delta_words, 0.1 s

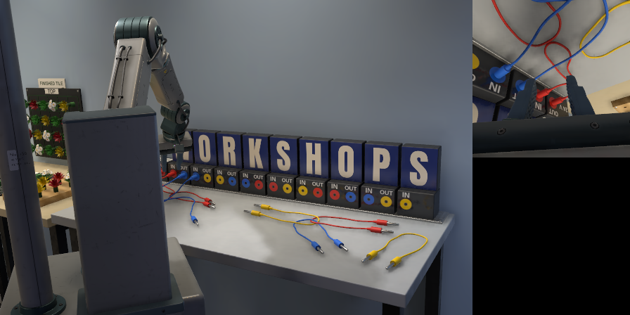R -231 394 1584, -18 88 44, -92 0 -38, 38. Base. Camera 1371, -1 23 97, 100 5 0

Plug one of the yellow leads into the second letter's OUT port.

R left 24 down 1 near 18 ccw 22 B500500500
